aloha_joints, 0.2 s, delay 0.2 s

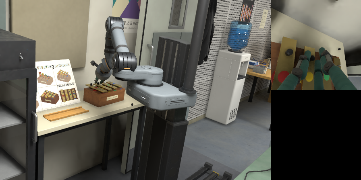R joints 5 99 51 124 16 -56 105, 85 -534 139, -20 -77 -60, -16 -58 80, 25. Torso joints 794. Base. Camera 944 1162 690, -54 -79 -30, -84 53 12
[0.084, 1.727, 0.889, 2.164, 0.276, -0.974, 1.832, 0.20, 0.794, 0.000, 0.000, 0.000]

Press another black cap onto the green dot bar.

[0.064, 1.743, 0.845, 2.203, 0.289, -0.970, 1.830, 0.31, 0.794, 0.000, 0.000, 0.000]
